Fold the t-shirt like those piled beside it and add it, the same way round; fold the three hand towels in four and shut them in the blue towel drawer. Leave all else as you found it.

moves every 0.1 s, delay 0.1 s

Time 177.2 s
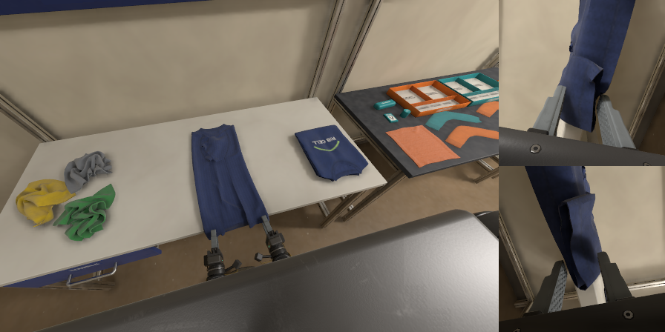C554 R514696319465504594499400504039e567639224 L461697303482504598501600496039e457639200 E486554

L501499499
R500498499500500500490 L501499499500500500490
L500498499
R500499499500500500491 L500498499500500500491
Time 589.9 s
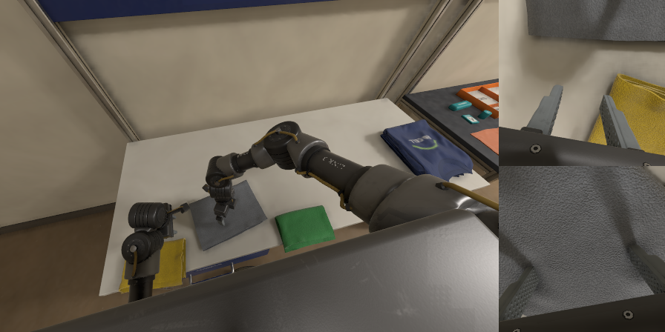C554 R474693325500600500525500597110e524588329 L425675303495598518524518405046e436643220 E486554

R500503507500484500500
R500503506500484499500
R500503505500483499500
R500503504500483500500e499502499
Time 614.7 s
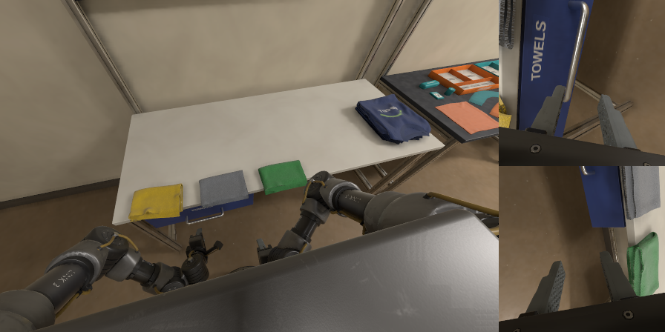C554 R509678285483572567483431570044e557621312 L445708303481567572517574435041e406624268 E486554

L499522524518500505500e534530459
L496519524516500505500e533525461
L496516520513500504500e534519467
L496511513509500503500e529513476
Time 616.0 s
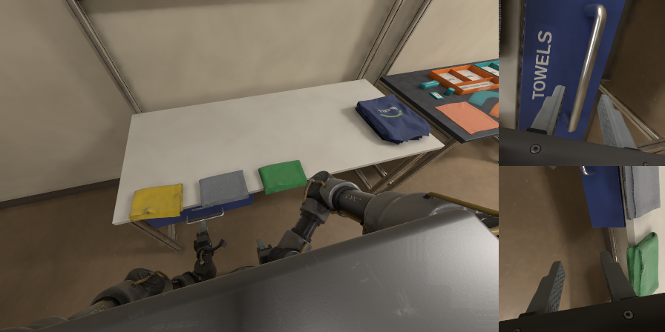C554 R509678285483572567483431570044e557621312 L444718318476537590509593464041e429639247 E486554

hold
hold
hold
Le502503491
Le505504485
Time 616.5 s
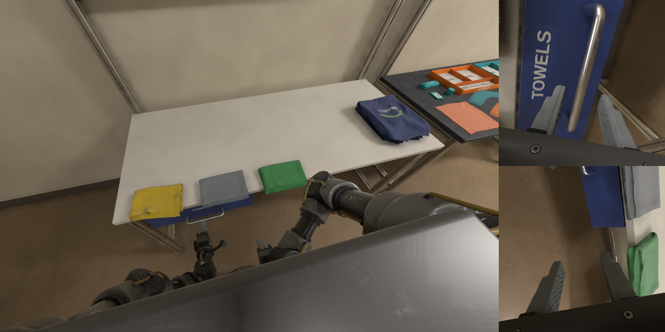C554 R509678285483572567483431570044e557621312 L444719317476537590509593464041e429639247 E486554

L499500499500500500500e506505483
Le506504485
Le506504486
Le507503486
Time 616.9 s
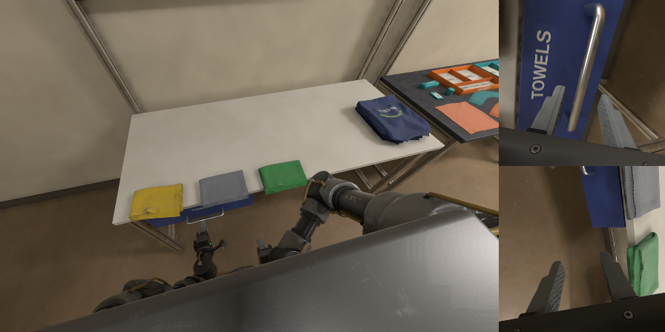C554 R509678285483572567483431570044e557621312 L444719318476537590509593464041e431640241 E486554

Le507503487
Le507502487
Le506502488
L500500499e506502488
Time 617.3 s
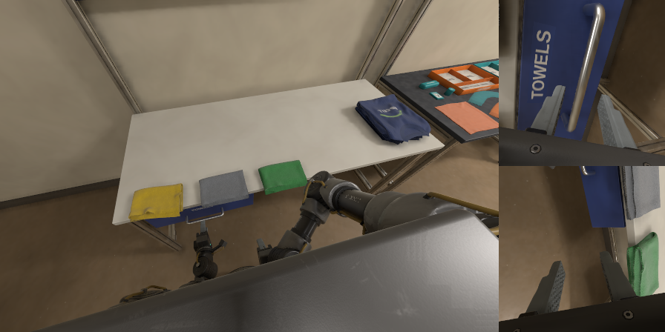C554 R509678285483572567483431570044e557621312 L444719317476537590509593464041e433642236 E486554

Le505502488
Le506502487
hold
hold
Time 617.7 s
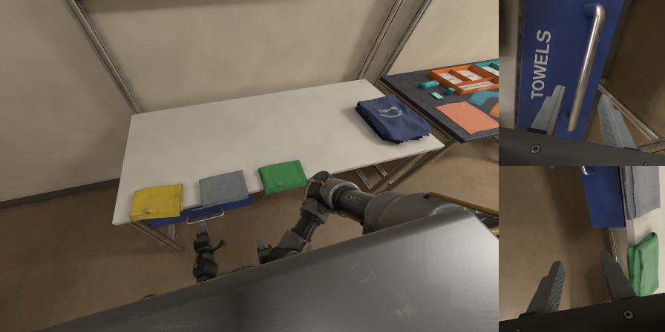C554 R509678285483572567483431570044e557621312 L444719317476537590509593464041e435642232 E486554

hold
hold
Le502501494
Le505501490
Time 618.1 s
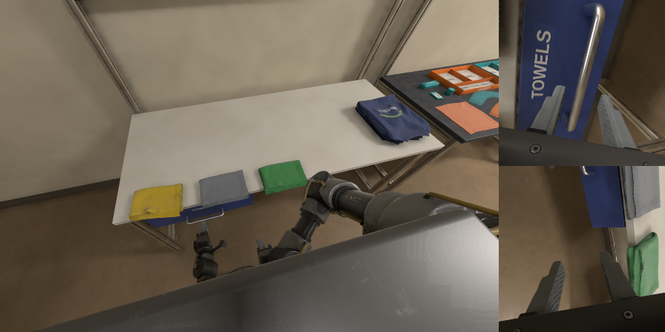C554 R509678285483572567483431570044e557621312 L444719317476537590509593464041e436643231 E486554

Le507501487
Le507501488
Le508501487
L500500500e508501487
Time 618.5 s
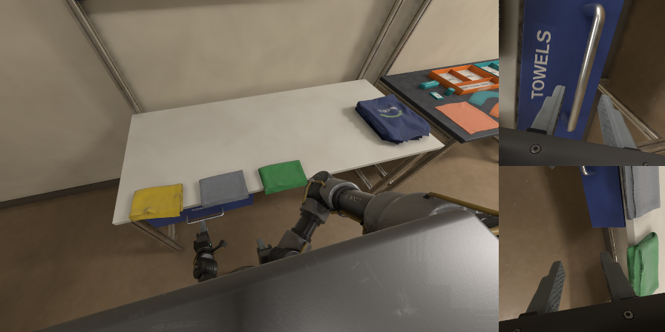C554 R509678285483572567483431570044e557621312 L444719317476537590509593464041e438643227 E486554

Le509500488
Le510500488
L498501501
L493502503
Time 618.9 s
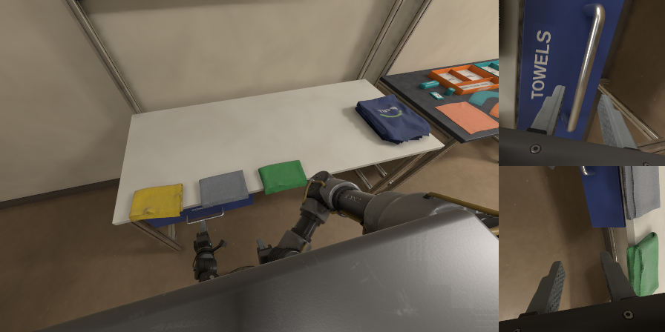C554 R509678285483572567483431570044e557621312 L444719317476537590509593464041e442643222 E486554

L488504507
L484506511
L484508516
L488509519
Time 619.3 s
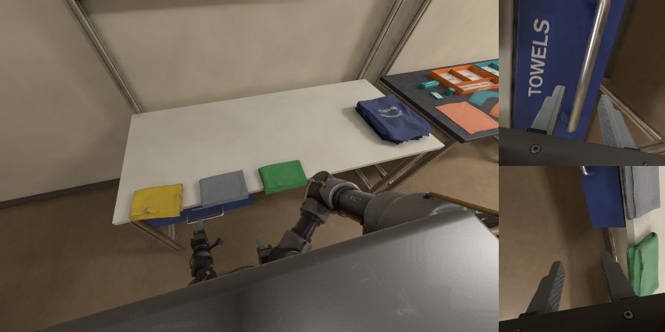C554 R510677285483572567483431570044e557621312 L439720320476537590509593464041e441643224 E486554

L493508520
L496507517
L497505511
L499502506
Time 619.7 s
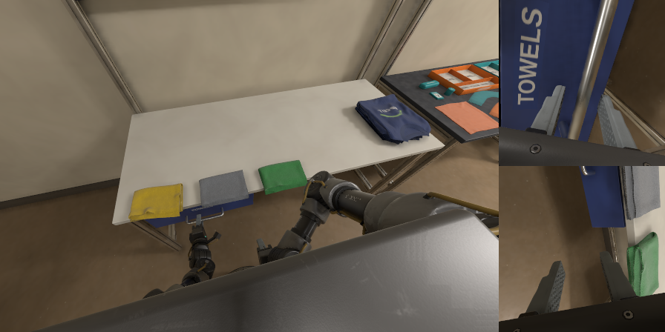C554 R509678285483572567483431570044e557621312 L436723327476537590509593464041e443641236 E486554

hold
hold
hold
hold
hold
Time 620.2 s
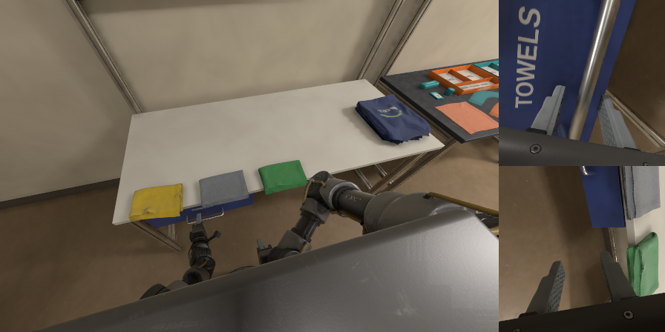C554 R509678285483572567483431570044e557621312 L436724328476537590509593464041e444641239 E486554

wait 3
L500500501500501500494
hold
L500499500500500500494
L500499500500500500494
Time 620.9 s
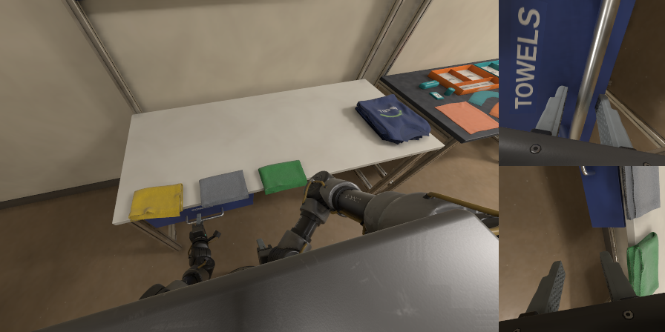C554 R509678285483572567483431570044e557621312 L436724329477537590509593464035e444641239 E486554

hold
L500500500500500500494
hold
L500500500500500500494
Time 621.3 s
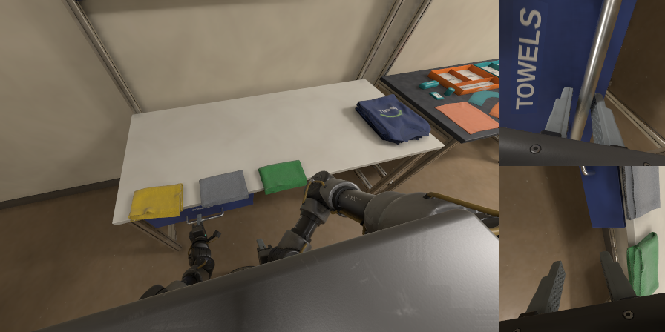C554 R509678285483572567483431570044e557621312 L436724329477537590509593464023e444641238 E486554

hold
L500500500500500500494
hold
L500500500500500500495
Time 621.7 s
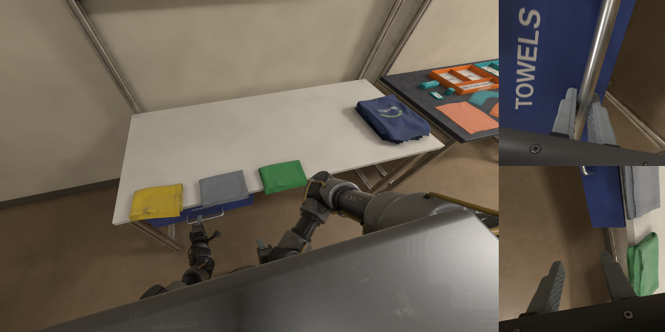C554 R509678285483572567483431570044e557621312 L436724329477537590509593464014e444641238 E486554

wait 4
L501500498
L501500495
L503500489
L504500483
L506500476500500500500
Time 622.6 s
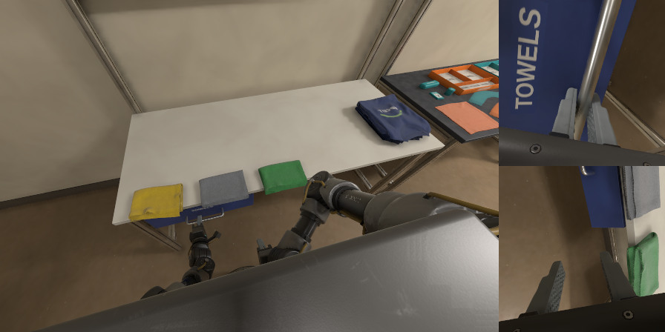C554 R510678284483572567483431570044e557621312 L436724327477537590510593464014e444641236 E486554

L507500473
L508500470
L508500470
L508500470
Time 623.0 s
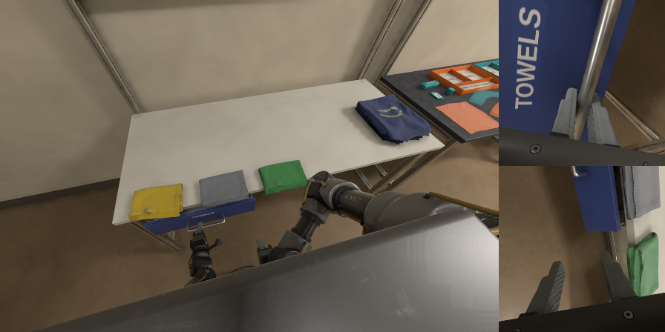C554 R509678285483572567483431570044e557621312 L439724318477538590510593464014e443643227 E486554

L507500470
L507500470
L507500470
L507500470
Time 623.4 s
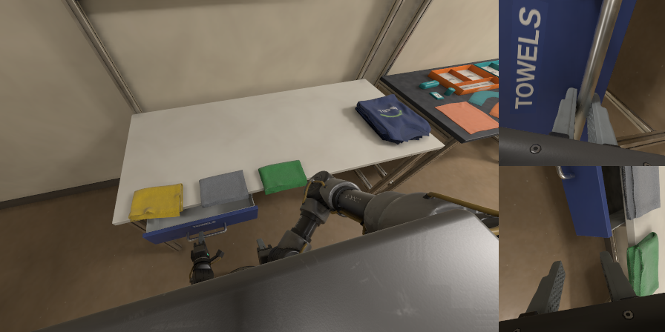C554 R509678285483572567483431570044e557621312 L442724307477538590510593464014e442643217 E486554

L507500470
L507500470
L507500470
L507500470
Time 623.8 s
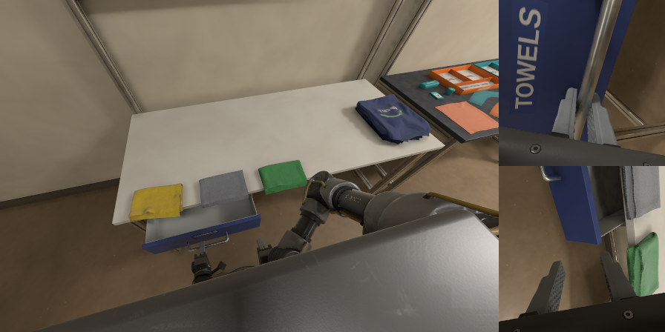C554 R509678285483572567483431570044e557621312 L445724296477537590510593464014e443642208 E486554

L507500470
L507500470
L506500470
L506500470
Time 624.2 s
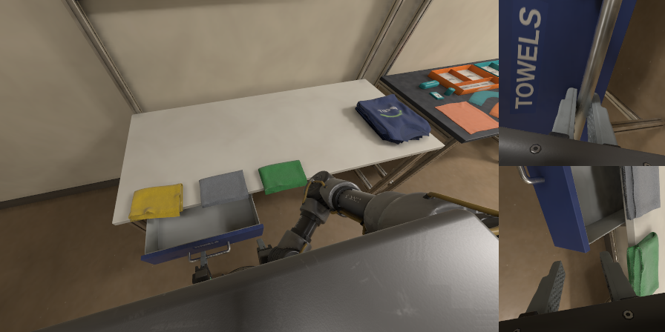C554 R509678285483572567483431570044e557621312 L448724285477537590510593464014e445641201 E486554

L506500471
L505500475
L504500480
L502500486
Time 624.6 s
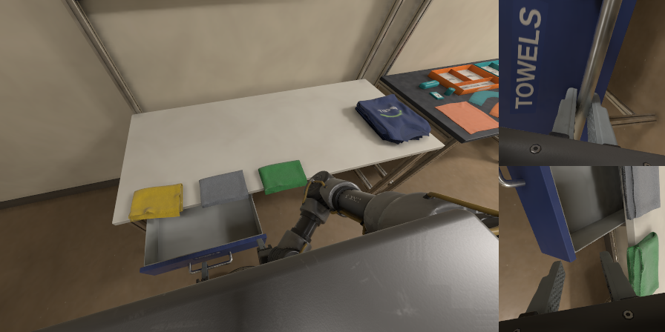C554 R509678285483572567483431570044e557621312 L450724274477537590510593464014e447639195 E486554

L501500490
hold
hold
hold
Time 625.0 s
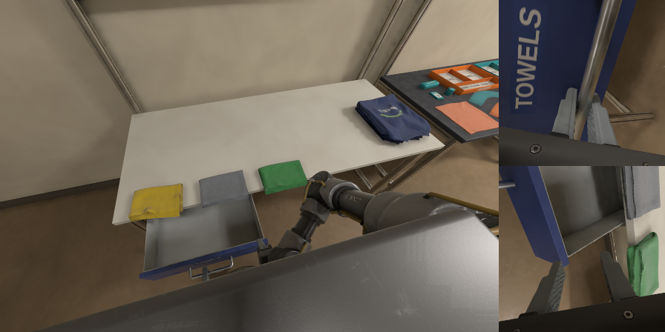C554 R509678285483572567483431570044e557621312 L451724271477537590510593464014e448639193 E486554

L499500499500500500506
Le504497492
Le508495487
Le511494486
Le511494489
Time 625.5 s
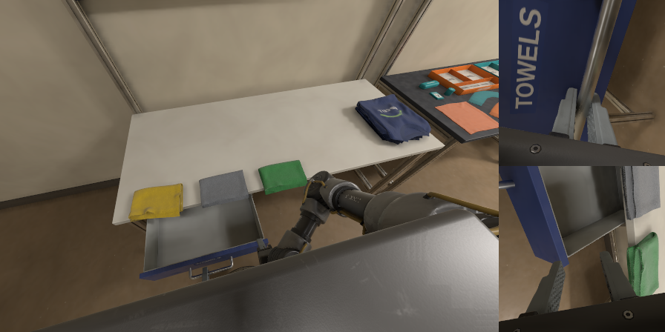C554 R509678285483572567483431570044e557621312 L451724271477537590510593464014e450638191 E486554

Le513494490
Le514494492
Le514494494
L499500498
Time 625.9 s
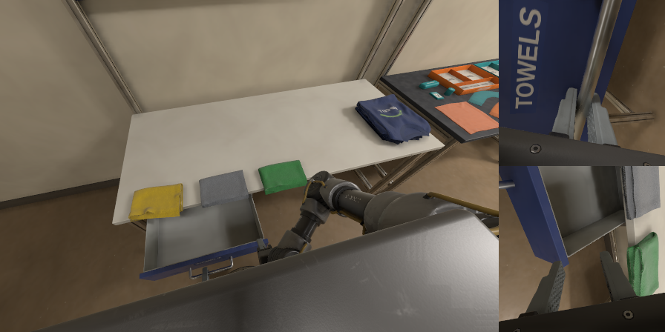C554 R509678285483572567483431570044e557621312 L451724271477537590510593464014e454636187 E486554

L499500496499499500500
L501500492
L502500488498500500500
L503500484498500500500
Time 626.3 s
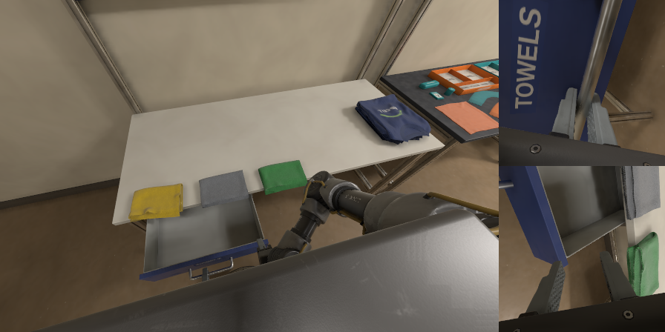C554 R509678285483572567483431570044e557621312 L452724269477538590510593463014e457635185 E486554

L503500482498500500500
L503500481498500500500
L503500481498500500500e506493488
L503500481498500500500
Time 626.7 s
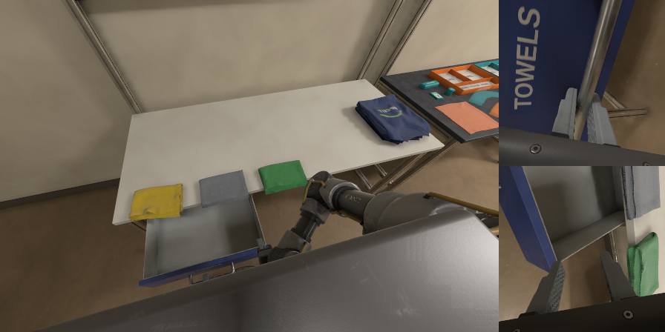C554 R509678285483572567483431570044e557621312 L453724264477540589510592461014e457633182 E486554

L503500481498500500500
L503500482498500500500
L503500483498500500500
L502500486
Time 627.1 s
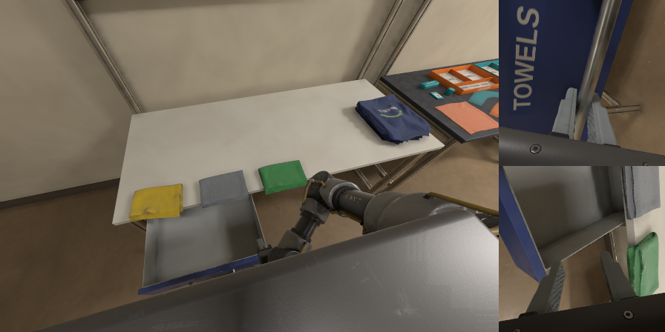C554 R509678285483572567483431570044e557621312 L455724257478542588511591459014e459631177 E486554

L501500490
L500500494499499500500
L499500497
hold
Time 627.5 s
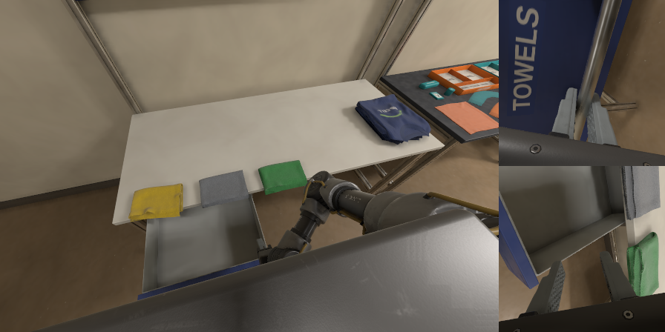C554 R509678285483572567483431570044e557621312 L456724253478544587511590458014e459629176 E486554

hold
L499500497499500500500
L500500494
L501500490498500500500
L501500487497500500500
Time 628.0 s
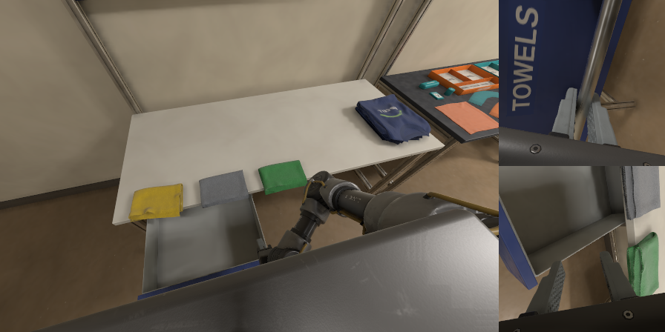C554 R509678285483572567483431570044e557621312 L456724252478545587512589457014e460629175 E486554

L502500486496500499500
L502500487496500499500
L501500489
L500500491498500500500
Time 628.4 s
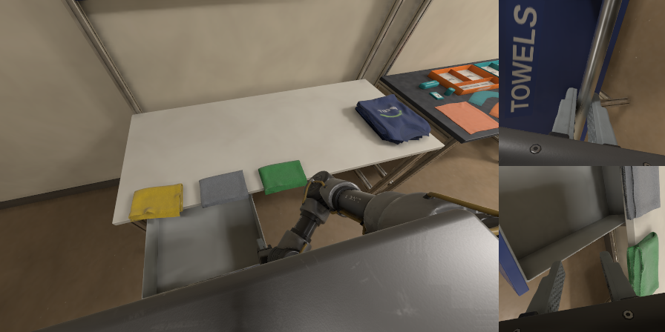C554 R509678285483572567483431570044e557621312 L457724248478549585513587453014e460627172 E486554

hold
L499500497
hold
hold
L499500499500500500516e505498499
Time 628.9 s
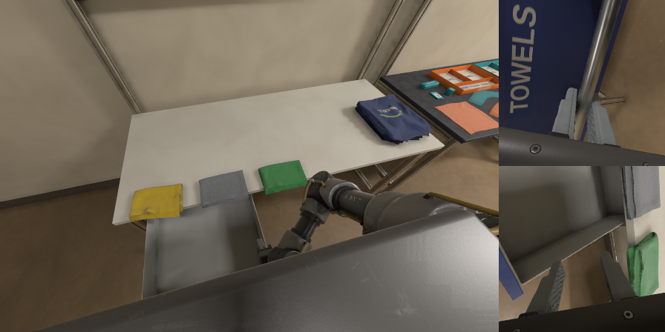C554 R509678285483572567483431570044e557621312 L458724246479550584513587452014e460626170 E486554

L499500500
hold
hold
hold
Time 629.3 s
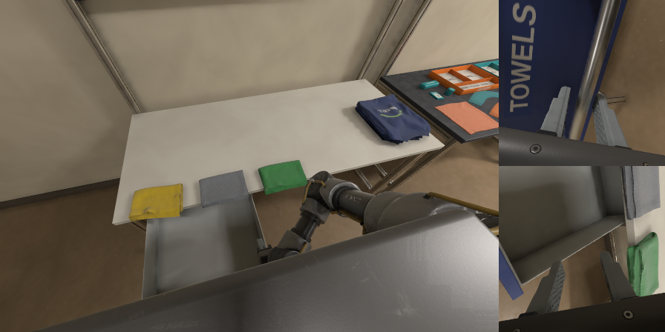C554 R509678285483572567483431570044e557621312 L457724246479550584513587452030e461626170 E486554

hold
hold
R500500501 L500500499499500500500
R499500502e504501499 L500500497
R498500505501500500500e504501499 L500499494498500500500
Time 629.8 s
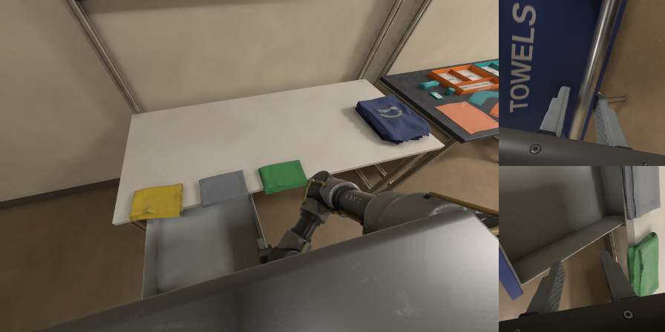C554 R509678285483572567483431570044e557621312 L458724246479551584513586451030e461626170 E486554

R498501507501500500503 L500498492497500499500
R497501510502500501500 L500496489495500499500
R496501512502500501500 L499494487494500499503
R495501513502500500500 L498492487494500499500
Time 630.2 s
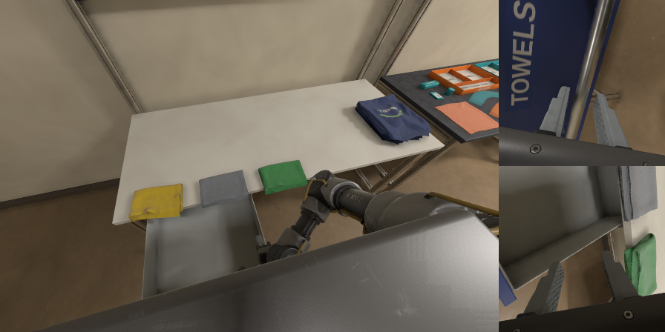C554 R508678288482571569483429568047e558621313 L458723243479555581514584447030e461624167 E486554

R496502513502500500500 L497490489494500498500
R496502513 L496487493493500498500
R496501514502500501500 L495484496493500498500
R495501514502500501500 L494479498494500498500
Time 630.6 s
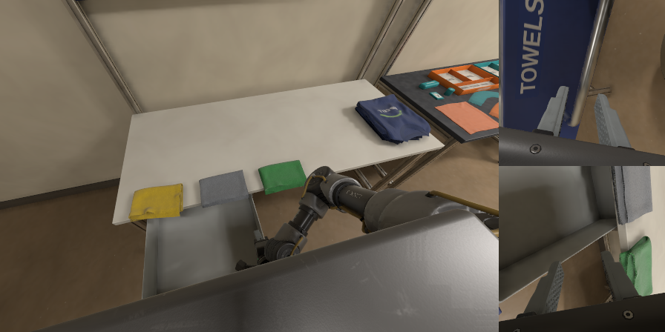C554 R507679293482569570483427567047e557619315 L456719239481562576516578440033e461619160 E486554

R495502513502500501503 L492476498494500499504
R495502513502500500500 L491472498494500499500
R496501513502500500500 L491470498494500499500e501480481
R496501514502500500500 L492468499494500498500e502479482
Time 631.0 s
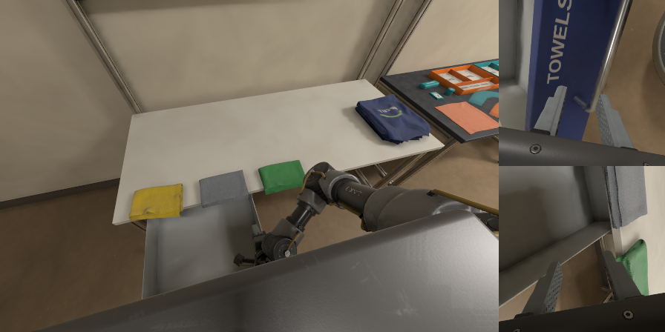C554 R505679298482567572484425565050e556616317 L453709238482569570517572433037e460612153 E486554

R496501513502500501500 L493469500494500498503
R496502514502500501500 L494470501494500498500
R495502514502499501500 L495473502495500499500
R496502513502499500500 L497475508
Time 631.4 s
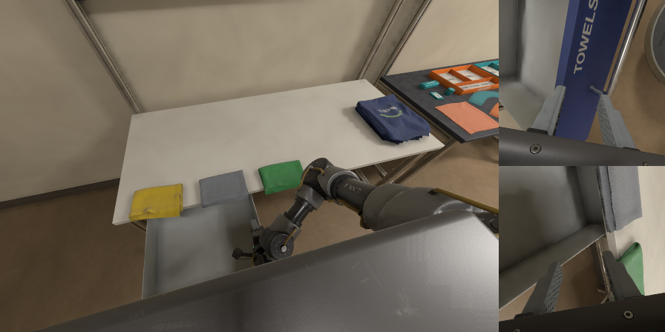C554 R503680304481564574485423562050e555614319 L451697238484575564519566427040e461604146 E486554

R496501513502500500503 L499478516501500500505
R496501513502500500500 L500478527503500501500
R495501514502500501500 L500478536504500501500
R496502514502500501500 L500480543503500501500
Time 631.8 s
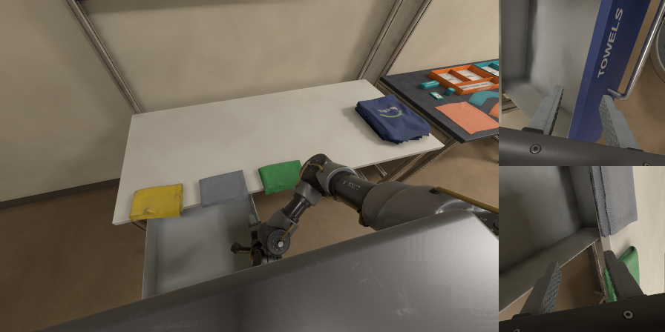C554 R501680309480562576484422560053e553612322 L450689245484575564519566428045e462603146 E486554

R496502514502500501500 L501483547503500501505
R495501513502500500500 L501487548503500501500
R496501513502500500503 L501490545504500501500
R496501514502500500500 L501494542504500501500e500525527
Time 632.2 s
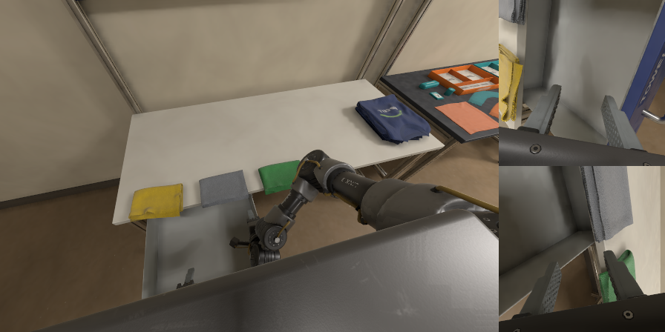C554 R500681314480560578485420558053e551609323 L450683263483572567518570430050e468610154 E486554

R496502514502500501500 L502498539505500501503e493526526
R495502513502500501500 L501499539505500501500e485527526
R495501513 L501499538505500501500e486526527
R495501513502500500500 L502499539505500501500e483526529
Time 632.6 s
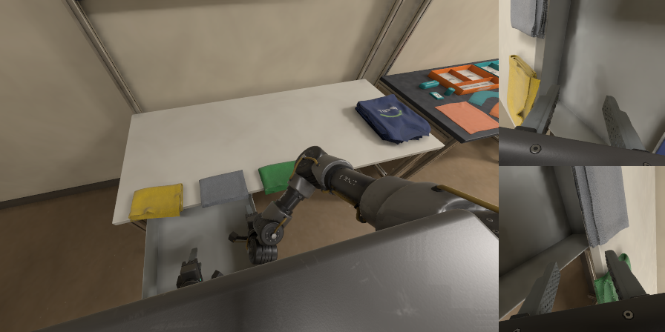C554 R498682319479557579486418556056e549607325 L451681279482567572517574435053e466620165 E486554

R496501514502500500500 L503500538505500501500e487523530
R496502513502500500500 L502500539505500501500e488521532
R496502514502500501503 L502500538504500501504e487520533
R495502513502500501500 L502500539504500501500e489519534
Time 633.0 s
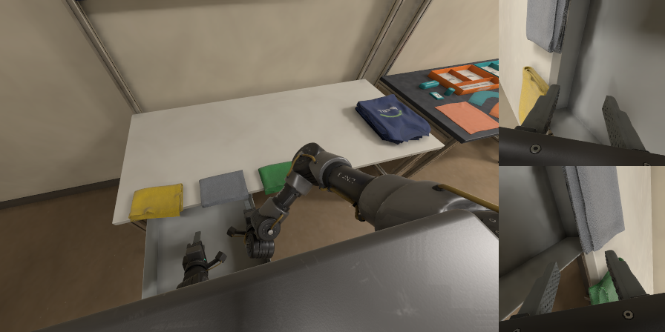C554 R496683325479555581486417554056e546605326 L452682293481562576516578440053e461629176 E486554

R495501514502500501500 L502501538505500501505e495515533
R496501513502500500500 L503502539505500501500e501512533
R497501513502500500500 L504502538505500502500e500511533
R496501513502500500500 L504502538505500502500e491512535
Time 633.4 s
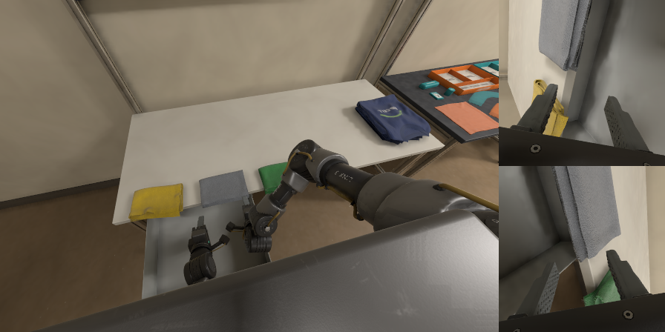C554 R495683330479553582487415551059e544603327 L453682309480557580514582445058e458636189 E486554

R496501513502500501500 L503503536504500501500e488511534
R496501511 L502503531504500501500
R496501508501500500500 L502503525503500500503
R498501505501500500500 L502502517502500500500
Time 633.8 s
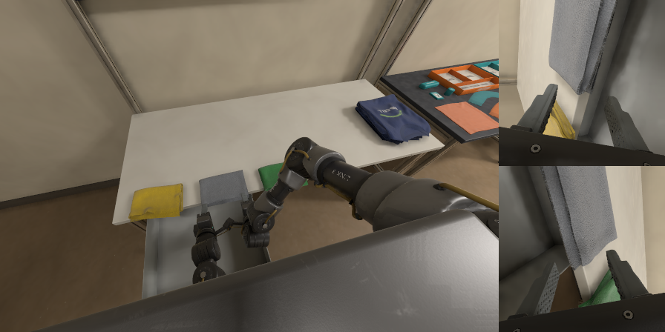C554 R493684335478551583487414549059e541601328 L454683322478551583513586450058e456640202 E486554

R499500503 L502501511
R500500502 L501500505
hold
hold
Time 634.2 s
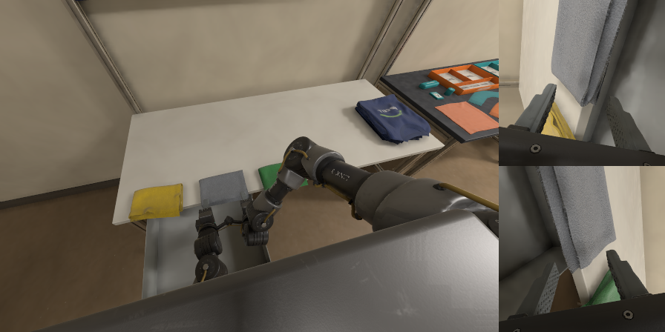C554 R492684336478550584488413549059e540600328 L454684326478550584513586451061e456640207 E486554

hold
hold
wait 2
R500503502500500500503 L499503502
R499507505500500500505 L498507505500500500503
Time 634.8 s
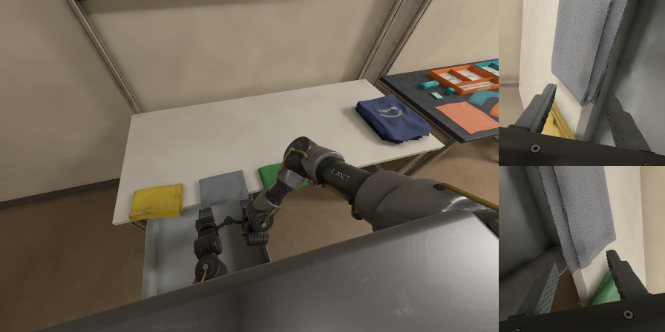C554 R492684336478550584487413548059e540600328 L454684326478551584513586451061e456640207 E486554

R497512510 L497513509
R496515513500500500507 L496516513500500500505
R496516517 L496516517
R495514518 L496514519
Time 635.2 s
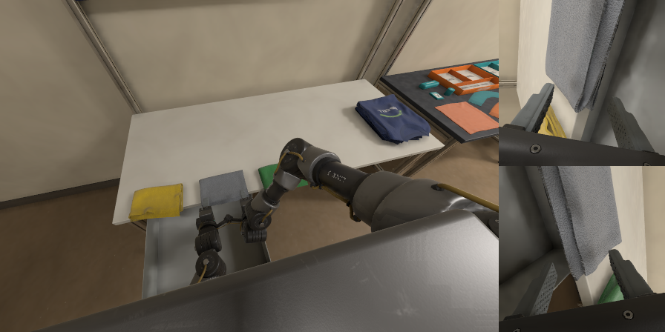C554 R492689340478550584488413548066e537600327 L453689330478550584513586451066e455641211 E486554

R495511520 L496511520
R495508519e498499500 L495508520e491502522
R495505516e507501502 L496505516e489502519
R498503512e513503502 L496503512e489502514
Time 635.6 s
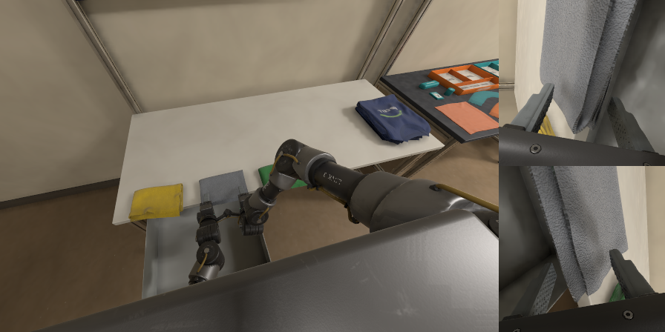C554 R489693347478550584488413548066e533600326 L451693338478550584513587452066e453642219 E486554

R499501507e510502502 Le494501508
L500500502
hold
hold
